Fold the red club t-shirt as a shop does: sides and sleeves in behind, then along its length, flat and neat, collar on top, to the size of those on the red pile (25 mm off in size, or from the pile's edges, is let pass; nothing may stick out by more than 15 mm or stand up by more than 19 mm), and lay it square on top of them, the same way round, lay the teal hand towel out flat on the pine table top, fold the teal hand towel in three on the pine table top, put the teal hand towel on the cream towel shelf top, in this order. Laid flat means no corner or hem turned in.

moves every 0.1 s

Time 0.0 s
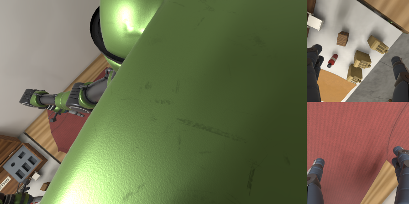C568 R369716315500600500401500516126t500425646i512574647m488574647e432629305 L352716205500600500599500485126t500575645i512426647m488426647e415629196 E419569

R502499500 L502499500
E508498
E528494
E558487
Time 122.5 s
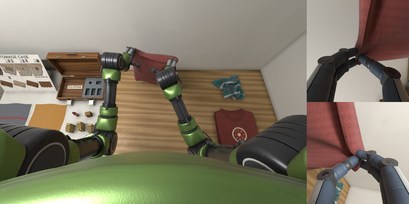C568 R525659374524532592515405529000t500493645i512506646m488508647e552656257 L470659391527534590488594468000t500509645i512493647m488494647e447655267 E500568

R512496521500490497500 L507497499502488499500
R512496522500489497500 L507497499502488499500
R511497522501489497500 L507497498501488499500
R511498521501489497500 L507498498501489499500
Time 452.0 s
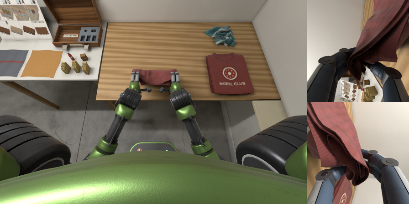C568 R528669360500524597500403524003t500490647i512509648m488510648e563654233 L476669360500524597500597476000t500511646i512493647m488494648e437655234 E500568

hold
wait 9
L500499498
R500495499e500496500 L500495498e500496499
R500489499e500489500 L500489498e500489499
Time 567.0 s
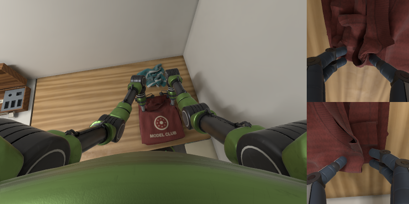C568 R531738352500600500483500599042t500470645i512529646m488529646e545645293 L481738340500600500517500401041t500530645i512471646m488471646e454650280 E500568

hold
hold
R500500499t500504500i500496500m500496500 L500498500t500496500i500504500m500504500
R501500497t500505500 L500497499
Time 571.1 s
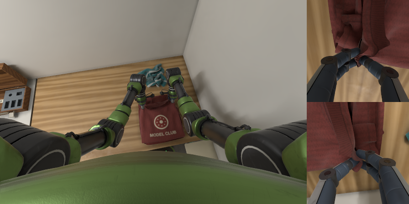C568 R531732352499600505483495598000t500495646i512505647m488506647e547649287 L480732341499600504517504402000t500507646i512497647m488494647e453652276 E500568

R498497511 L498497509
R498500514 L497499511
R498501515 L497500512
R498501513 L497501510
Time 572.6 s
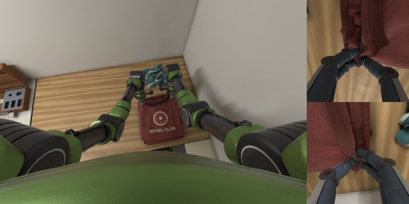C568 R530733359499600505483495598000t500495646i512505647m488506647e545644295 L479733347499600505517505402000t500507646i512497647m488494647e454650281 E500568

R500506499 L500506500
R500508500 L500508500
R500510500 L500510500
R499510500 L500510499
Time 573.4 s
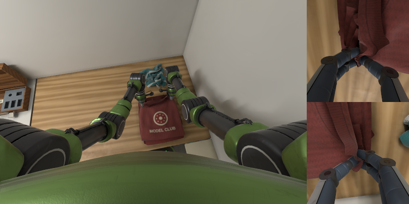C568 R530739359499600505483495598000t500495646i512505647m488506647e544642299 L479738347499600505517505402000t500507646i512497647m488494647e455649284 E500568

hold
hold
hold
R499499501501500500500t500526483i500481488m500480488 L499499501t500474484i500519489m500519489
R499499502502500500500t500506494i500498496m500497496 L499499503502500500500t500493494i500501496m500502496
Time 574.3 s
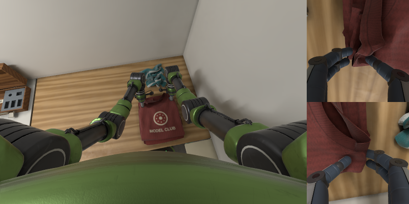C568 R529739361498600509483491598033t500474645i512523646m488526647e544642298 L479738349498600509517509402034t500527645i512477646m488474646e455649283 E500568

R497497505505500502500t500493500m500505500 L501497506505500499500t500506500i500491500m500495500
R496497507506500504500i500502500 L501497508506500499500
R495497508506500505500t500501500 L501497511507499498500t500499500
R494497510506500505500 L502497513508499497500
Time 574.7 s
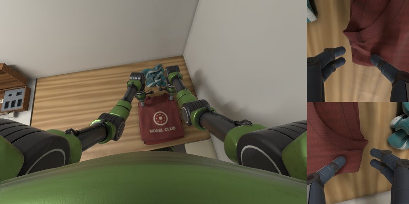C568 R528738364494599515483484597047t500467645i512531647m488531647e545644296 L479737352499599516517516403047t500533645i512469646m488469646e454650282 E500568

R494496511506501506500 L502497514508499497500
R494496512507501506500 L502496514509500497500
R495496510507501506500 L502496513508500497500
R495496509507500505500 L502496511508500497500
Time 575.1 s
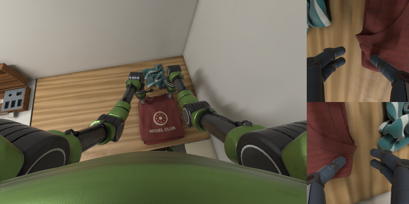C568 R525737369488597523486475596046t500468645i512531647m488531647e546644295 L480736358503597526519525405046t500532645i512469646m488469646e453650281 E500568

R496497507507500505500 L501497510508499498500
R496497507507501504500 L501497509508499498500
R496498507507501504500 L501498510508499498500
R495497508507501504500 L501497510509499498500
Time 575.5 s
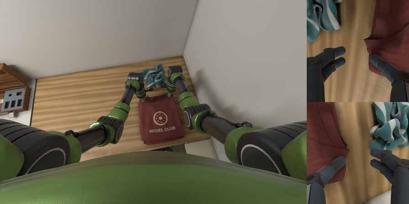C568 R524736372483594531488467594046t500468645i512531647m488531647e547646292 L480736362505594534520533408046t500532645i512469646m488469646e453651279 E500568

R496498508507501505500 L500497511509499499500
R496498508507501504500 L500497510508499499500
R498498506505501503500 L500498507
R498498503 L500499503503500499500
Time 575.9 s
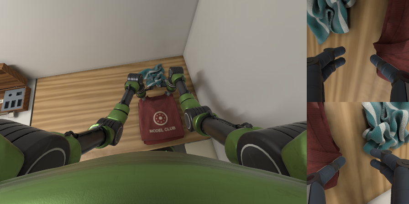C568 R522735375479590538491459591046t500468645i512531647m488531647e547647290 L481735366506590543522541411046t500532645i512469646m488469646e452652277 E500568

hold
L500500499501500500500
L500499499
R500498498 L500498498
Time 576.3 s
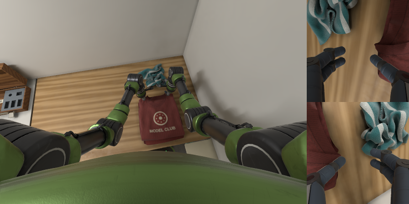C568 R522735376478590539491459591046t500468645i512531647m488531647e548647290 L481735366506589544522542412046t500532645i512469646m488469646e452652277 E500568

R502495498 L499495497
R503492497500499501500 L498492496500499499500
R506486494501499501500 L496487493500499498500
R508482490501499502500 L495483489500499497500
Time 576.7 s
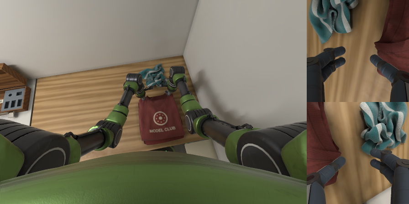C568 R523732374477589539491458590046t500468645i512531647m488531647e548648288 L480732365507589544523542412046t500532645i512469646m488469646e451652275 E500568

R510479485 L494480483500499496500
R511480481501500502500 L495480479501499496500
R512483476 L495483474501500497500
R513486473501500502500 L497486470501500497500
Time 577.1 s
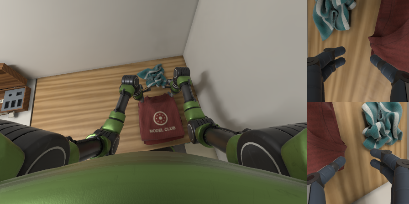C568 R527726368475588540492457590046t500468645i512531647m488531647e551652279 L478725358511589545525541413046t500532645i512468646m488469646e449655266 E500568

R514489467501500502500 L498489464501500497500
R515490461501500502500 L499490458501500496500
R516491453 L500491451501500496500
R516491447501500501500 L502491445500500496500
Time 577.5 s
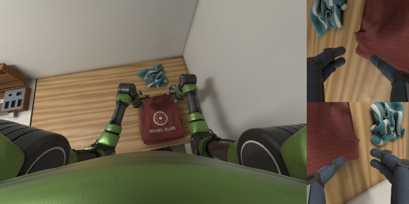C568 R533722354473587541492456590046t500468645i512531647m488531647e554655264 L478722343515588546528541413046t500532645i512468646m488469646e445656251 E500568

R517493440501500501500 L503493438500500497500
R518494436501500501500 L504494434501500497500
R518496434501500501500 L505496433501500497500
R516497437501500501500 L505497437501500497500
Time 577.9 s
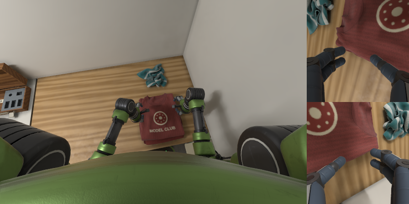C568 R539720333472586542493455589046t500468645i512531647m488531647e555656242 L480720321517587547529541413046t500532645i512468646m488469646e439654231 E500568

R513498447 L504498447500500497500
R510499460 L503499459
R506500476 L502499475
hold
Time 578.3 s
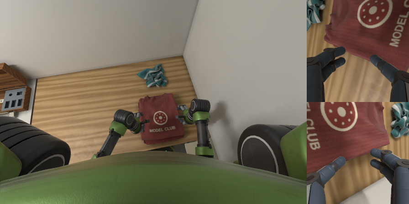C568 R543720320472586542493454589046t500468645i512531647m488531647e554653227 L481720308519586547530540414046t500532645i512468646m488469646e432650219 E500568

R501500498
hold
hold
hold
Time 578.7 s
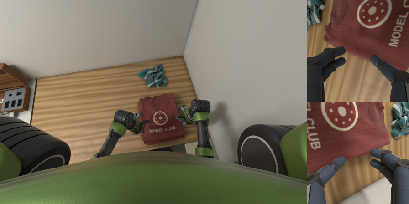C568 R543720319472586542493454589046t500468645i512531647m488531647e554653226 L481720307519586547530540413046t500532645i512468646m488469646e431650218 E500568

hold
R500502495499500499500t500505500i500495500m500495500 L502502496498501501500t500496500i500505500m500505500
R500504490497500497500 L503504492496501503500
R500507483494499495500t500505500i500495500m500495500 L506507487493502505500t500495500
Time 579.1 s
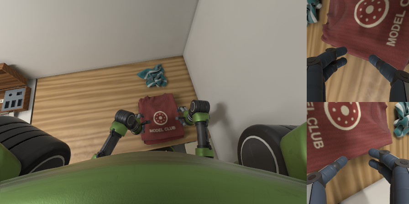C568 R543721317474588540492456590039t500472645i512528647m488527647e554653226 L482721306518588544528538412039t500529645i512472646m488473646e431650219 E500568

R500509479493498493500t500505500i500495500m500495500 L507509484491502506500t500496500i500505500m500505500
R500511476491498492500t500505500i500495500m500495500 L508511481489502507500t500496500
R500513475491498492500t500505500i500495500m500495500 L508513481489502508500t500496500i500504500m500504500
R500514476491499492500t500505500i500495500m500495500 L508514481489502508500t500496500i500504500m500504500
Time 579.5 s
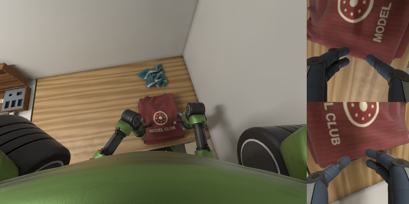C568 R543725309481593531486467593027t500478645i512522647m488522647e557652224 L484725299511594532523529407030t500524645i512477646m488477646e430652224 E500568

R499515478492499492500t500505500i500495500m500495500 L507515484490502507500t500496500i500504500m500504500
R499515482493499492500t500505500i500495500m500495500 L506515486490501506500t500496500i500504500m500504500
R499516486493499493500t500505500i500495500m500495500 L506516489491501506500t500496500i500504500m500504500
R499517488494500494500t500505500i500495500m500495500 L505517490492500506500t500496500i500504500m500504500
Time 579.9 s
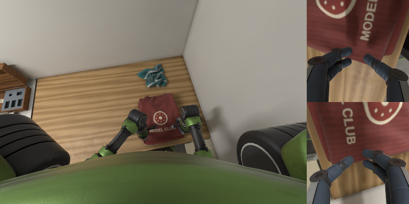C568 R543731303490597522483477596015t500484645i512516647m488516647e559652224 L486730294504598521520520404020t500519645i512481646m488482646e431653231 E500568

R499517490494500494500t500505500i500495500m500495500 L505517492493500505500t500496500i500504500m500504500
R499517491495500495500t500505500i500495500m500495500 L503517493495500504500t500496500i500504500m500504500
R500517493496500495500t500505500i500495500m500495500 L503517495496500504500t500496500i500504500m500504500
R500516495497500497500t500505500i500494500m500494500 L501516496t500496500i500504500m500504500
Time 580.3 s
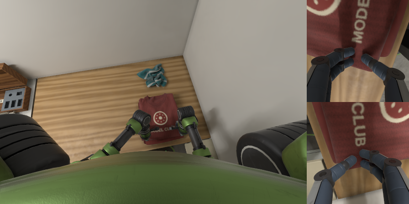C568 R543737299497599516482483597004t500490645i512511647m488510647e560653227 L487737292498599515519515403011t500514645i512486646m488486646e433655235 E500568

R500515497t500505500i500494500m500494500 L501515498498500501500t500496500i500504500m500504500
R500513498t500504500i500494500m500494500 L500513498t500496500i500504500m500505500
R500512499t500508496i500493497m500493497 L500512499t500496500i500504500m500505500
R499510500t500518490i500485493m500485493 L500511499t500496500i500505500m500505500
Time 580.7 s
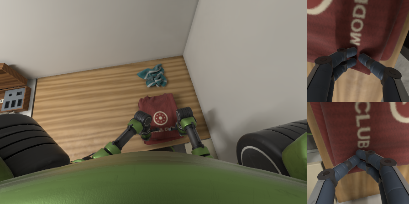C568 R543741299497599515481485597000t500495645i512505647m488505647e560654229 L488741291498599513519514403003t500510645i512490646m488491647e435655237 E500568

R499509500t500526483i500479488m500479488 L500510499t500496500i500505500m500505500
R500507499 L500507499t500496500i500505500m500505500
R500505499i500481489m500481489 L500505500t500496501i500505500m500505500
Rt500520487 Lt500496501i500506500m500506500
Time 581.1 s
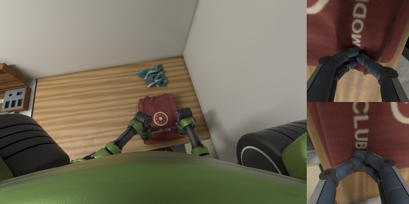C568 R543744299497599515482484597000t500501641i512501645m488501645e560654230 L488743291498599513519514403000t500506646i512494648m488495648e435655238 E500568

Ri500482490 Lt500497500i500507499
Lt500488494i500511495m500511495
Lt500477486i500520489m500520489
Lt500471480i500525485m500526484
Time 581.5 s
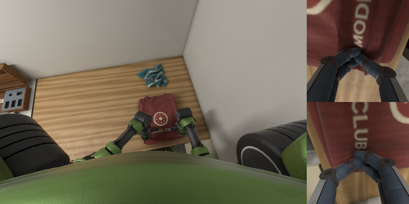C568 R543744299497599516482484597000t500501641i512501644m488501644e560654230 L488744292498599514519514403000t500502644i512497646m488497647e435655238 E500568

Lt500474482m500525485
Lm500524486
Lt500475483i500521488
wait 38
L500502498
L501501497
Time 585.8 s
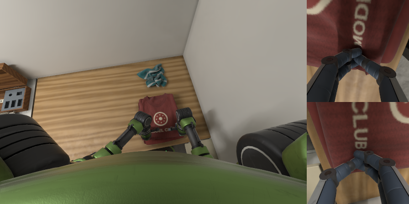C568 R543744299497599515481484597000t500501641i512501644m488501644e560654230 L488744292498599514519514403000t500501644i512499646m488497647e435655238 E500568

R501501498 L502500497
R501501497 L503500496
R501501496 L504500495
L505501495
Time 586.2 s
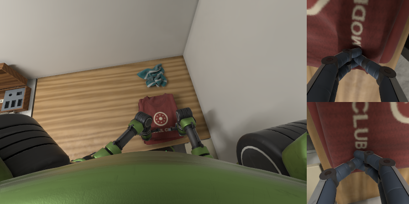C568 R543744299497599515482484597000t500502641i512501644m488501644e560654230 L489743291498599514519514403000t500501644i512499646m488497647e435655238 E500568

R501501495 L505501494
R501501495 L506501494
R501501494 L507501493
R501501494 L508501493
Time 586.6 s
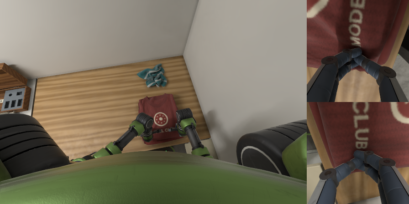C568 R543744298497599515482484597000t500502641i512501644m488501644e560654229 L490743289497599514519514403000t500501644i512498646m488497647e435655238 E500568

R501502494 L509501493
R501502494 L509500493
R501501494 L507500494
R501501494 L506500495
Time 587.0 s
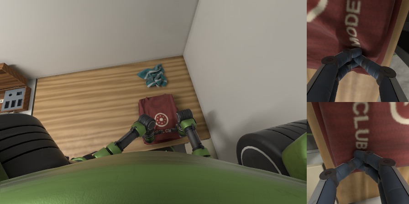C568 R543744297497599516482484597000t500502641i512501644m488501644e561653228 L493743287497599514519514403000t500501644i512499646m488497647e434655239 E500568

hold
hold
hold
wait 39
R501498497501500500500t500518488m500483490 L501497499
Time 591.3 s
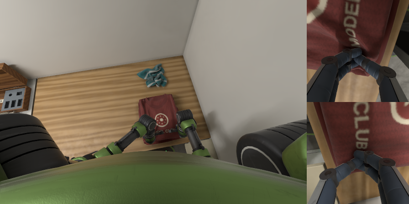C568 R543744297497599516482484597000t500502641i512501644m488501644e561653227 L494743287498599513519514403000t500501644i512499646m488498647e434655239 E500568

R501494497t500508494i500492495m500492495 L500494499501500500500t500486490i500511493m500513492
R501488498503500500500t500485502i500514501m500514501 L500488499502500500500t500511500i500488500m500489499
R500483500504500501500t500469504i500524502m500524502 L499484500502500501500t500525502i500470501m500470500
R500479500505500501500i500530502m500530502 L499479501503500500500t500531503i500473501m500473501
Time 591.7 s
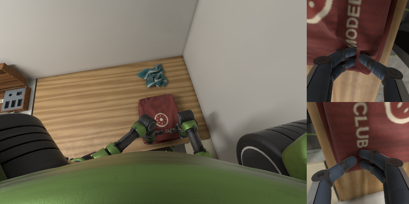C568 R544739296496598519482481596017t500482644i512516646m488516646e561652225 L494739287497599515519516403017t500516645i512482647m488482646e433655238 E500568

R500477502506500502500t500475502i500523501m500524501 L497478502503500500500t500525502i500477501m500477501
R502477506507500503500i500513500 L492477504505500497500t500514500
R504477512507500506500m500506500 L487476509506500493500i500494500
R507478518507500508500t500498500 L479476513507500488500
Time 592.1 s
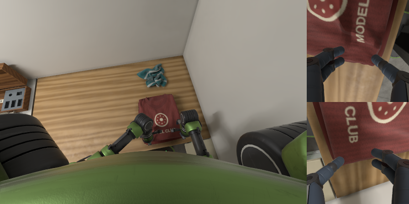C568 R544731299491596527483472594052t500465645i512533646m488534646e561651219 L491731289502598521520520404052t500535645i512466647m488466647e429654234 E500568

R510479523507501510500 L473477517508500485500
R512481526506501511500 L469479519508499483500
R512483528506501512500 L469481520508499482500
R511486524505501510500 L474485518507499484500
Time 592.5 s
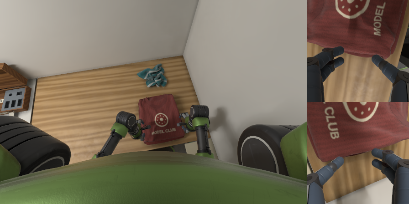C568 R548724309479592534488463592052t500465645i512534646m488534646e555652221 L481723296523593530525524406053t500536645i512466647m488466647e431650220 E500568

R509490520504501508500 L480488514506499488500
R506494512 L488493508504499493500
R502497506501500502500
R500499501
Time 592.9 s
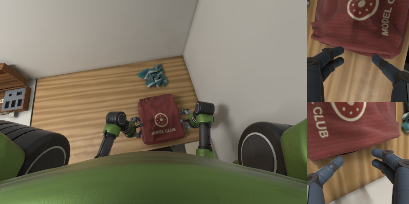C568 R550722313474589536491460591052t500465645i512534646m488534646e552653224 L477721299530589534528525408053t500536645i512466647m488466647e437649214 E500568

hold
hold
hold
L500500500
L500501501
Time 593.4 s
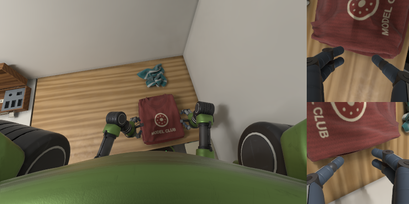C568 R550722313474589536491460591052t500465645i512534646m488534646e552653224 L477721299530589534528526408053t500536645i512466647m488466647e437649214 E500568

hold
hold
hold
R503504501499501500500t500504500i500496500m500496500 L497504499498500500500t500504500i500496500m500496500
R506508503497502499500t500505500i500495500m500495500 L494508498495500500500t500510500i500490500m500490500
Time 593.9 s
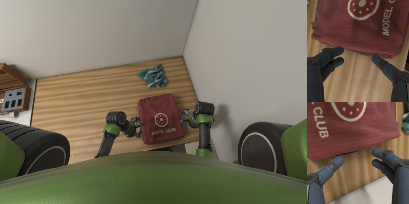C568 R550723313474590536491461591051t500465645i512533646m488534646e552653225 L477721299530589534528525407054t500536645i512465647m488465647e437649214 E500568

R510514505495504498500 L491515497492499501500
R512518506494505498500t500505500i500495500m500495500 L489519497490499502500
R513521507493506498500t500504500i500495500m500495500 L487524498489498503500
R513523507493506497500t500500501i500500501m500499500 L487526497489498503500
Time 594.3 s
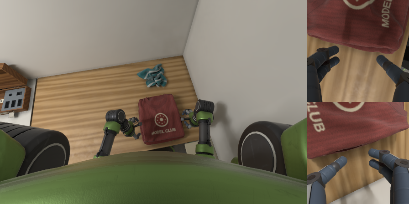C568 R554729315478592531495467594039t500471645i512527646m488528646e552654231 L473728298528593524529515406071t500545645i512456647m488457647e440651219 E500568

R510523507492506496500t500507498i500495499m500494499 L489526498489498503500
R508523505493506496500t500502500i500498500m500498500 L493525498490498502500
R504523504492505496500t500508498i500493498m500494499 L496524499491499502500
R502523503492504496500t500499501i500500501m500501501 L499524500493499501500
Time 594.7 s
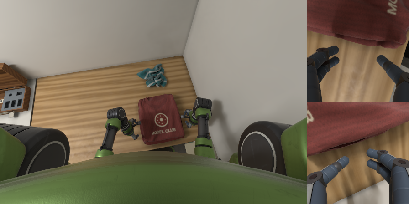C568 R557737317484596524501476597031t500475645i512524646m488524646e553656239 L470737297525596513531504405072t500545645i512456647m488456647e442653226 E500568

R500522503492504496500i500501501 L500524500494499501500
R500521501493503496500 L500522500494499501500
R500517500494503497500m500501500 L500518500
R500512500496502498500 L501514500497500501500
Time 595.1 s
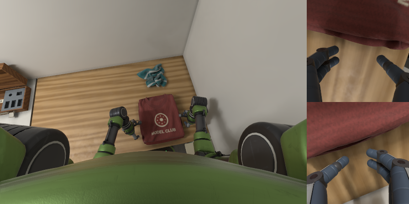C568 R557745317489598516504485599033t500474645i512524647m488525647e555656246 L470745297524597506532498405072t500545645i512456647m488456647e443655232 E500568

R498508500 L503509500
R496504499 L505505500
R494502498 L507502500
R493500497 L508501500
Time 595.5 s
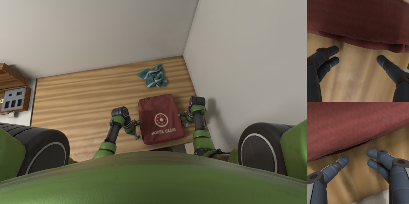C568 R556747318490599514505486599034t500474645i512524647m488525647e555656248 L471748297524597505532497405072t500545645i512456647m488456647e443655235 E500568

R493500497 L507500500
R493500498 L507500500
R494499498 L507500500
R494499498 L507500501
